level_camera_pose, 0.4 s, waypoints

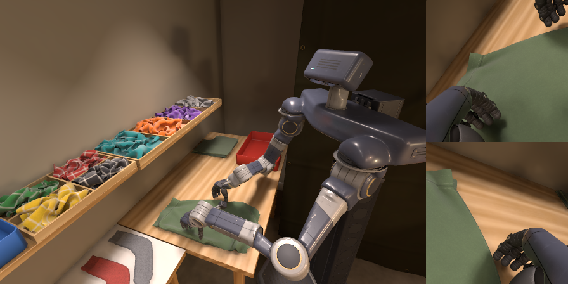R -13 756 836, -14 99 -7, -60 -2 80, 60, tips 15 10 124, 21 84 125, 4 84 126, -13 85 122, -28 87 109. L -118 756 652, -1 100 2, 52 2 -85, 58, tips 15 -10 124, 21 -83 125, 4 -83 126, -13 -84 122, -28 -86 109. Base. Camera 801, -3 46 89, 100 6 0
R497689459486599493440498580060t500500500i500500500m500500500r500500500l500500500 L470689413499600502552502415058t500500500i500500500m500500500r500500500l500500500 B500500500

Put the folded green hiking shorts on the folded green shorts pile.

R497696459487599492440498580060 L470695413r500499500
